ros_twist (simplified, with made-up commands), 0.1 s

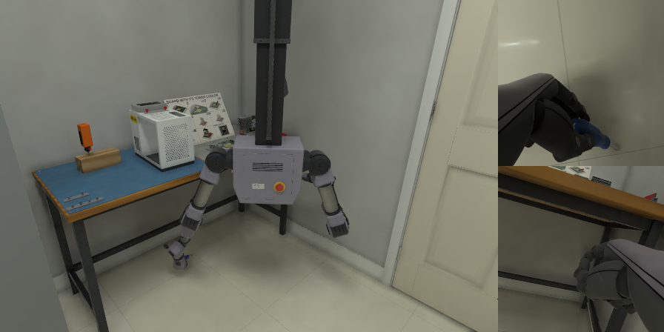R 418 -141 553, 13 60 -79, 75 46 47, 0, tips 33 78 95, 26 110 121, 5 40 64, -11 38 58, -27 36 55. L 281 503 78, 88 -12 -45, 43 -18 89, 18, tips 15 -28 124, 22 -59 126, 5 -63 125, -12 -43 56, -28 -40 51. Base. Camera -1236 22 1353, 92 4 -38, 5 -100 1

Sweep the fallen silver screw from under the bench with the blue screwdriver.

right_twist: {linear: {x: 0.000, y: 0.000, z: 0.000}, angular: {x: 0.00, y: 0.00, z: 0.00}}
right_gripper: {position: 0.000}
right_thumb: {thumb_x: 0.000, thumb_y: 0.000, thumb_z: 0.000}
right_index: {index_x: 0.000, index_y: 0.000, index_z: 0.000}
right_middle: {middle_x: 0.000, middle_y: 0.000, middle_z: 0.000}
right_ring: {ring_x: 0.000, ring_y: 0.000, ring_z: 0.000}
right_little: {little_x: 0.000, little_y: 0.000, little_z: 0.000}
left_twist: {linear: {x: -0.026, y: -0.027, z: -0.009}, angular: {x: -0.02, y: -0.09, z: -0.09}}
left_gripper: {position: 0.003}
left_thumb: {thumb_x: 0.000, thumb_y: 0.000, thumb_z: 0.000}
left_index: {index_x: 0.000, index_y: 0.000, index_z: 0.000}
left_middle: {middle_x: 0.000, middle_y: 0.000, middle_z: 0.000}
left_ring: {ring_x: 0.000, ring_y: 0.000, ring_z: 0.000}
left_little: {little_x: 0.000, little_y: 0.000, little_z: 0.000}
cmd_vel: {linear: {x: 0.000, y: 0.000}, angular: {z: 0.00}}
